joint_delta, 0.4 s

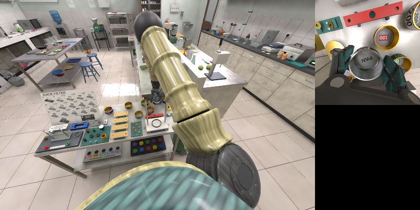R joints 121 13 -25 93 28 -31 10, 711 -554 100, -1 0 -100, 86 52 -1, 80. Torso joints 709. Base. Head -41 44. Camera 113 -54 802, 55 -47 -69, -65 -76 0

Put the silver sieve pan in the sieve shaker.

R570497539651458598405490 B500500500
